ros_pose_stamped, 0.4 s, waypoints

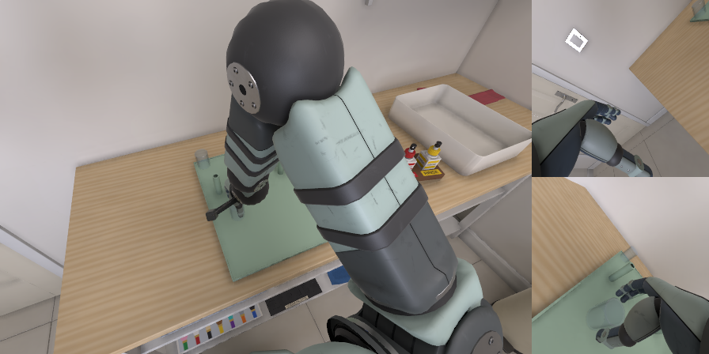R 483 -184 61, 0 0 -100, 98 -18 0, 56, tips 12 5 104, 20 74 105, 5 73 105, -9 34 55. L 457 327 203, 0 0 -100, -100 0 0, 81, tips 13 10 103, 18 -89 104, 3 -89 105, -11 -90 102. Base. Head -33 48. Camera 120 -42 600, 56 -36 -75, -54 -84 0
right_pose: {position: {x: 0.4830, y: -0.1843, z: 0.0608}, orientation: {x: 0.768, y: 0.641, z: 0.002, w: 0.001}}
right_gripper: {position: 0.0558}
right_thumb: {thumb_x: 0.0122, thumb_y: 0.0052, thumb_z: 0.1044}
right_index: {index_x: 0.0204, index_y: 0.0737, index_z: 0.1054}
right_middle: {middle_x: 0.0051, middle_y: 0.0733, middle_z: 0.1055}
right_ring: {ring_x: -0.0087, ring_y: 0.0338, ring_z: 0.0552}
left_pose: {position: {x: 0.4572, y: 0.3266, z: 0.2033}, orientation: {x: 0.707, y: -0.707, z: -0.001, w: 0.001}}
left_gripper: {position: 0.0806}
left_thumb: {thumb_x: 0.0126, thumb_y: 0.0103, thumb_z: 0.1033}
left_index: {index_x: 0.0177, index_y: -0.0890, index_z: 0.1043}
left_middle: {middle_x: 0.0034, middle_y: -0.0895, middle_z: 0.1053}
left_ring: {ring_x: -0.0106, ring_y: -0.0901, ring_z: 0.1021}
base: {forward: 0.0000, left: 0.0000, turn_left: 0.000}
head: {pan: -0.574, tilt: 0.845}

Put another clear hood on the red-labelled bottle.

right_pose: {position: {x: 0.4829, y: -0.1845, z: 0.0499}, orientation: {x: 0.768, y: 0.641, z: 0.002, w: 0.001}}
right_thumb: {thumb_x: 0.0124, thumb_y: 0.0049, thumb_z: 0.1043}
right_index: {index_x: 0.0204, index_y: 0.0739, index_z: 0.1054}
right_middle: {middle_x: 0.0051, middle_y: 0.0727, middle_z: 0.1055}
right_ring: {ring_x: -0.0087, ring_y: 0.0336, ring_z: 0.0554}
left_pose: {position: {x: 0.4570, y: 0.3268, z: 0.2034}, orientation: {x: 0.707, y: -0.707, z: -0.001, w: 0.001}}
base: {forward: 0.0000, left: 0.0001, turn_left: 0.000}
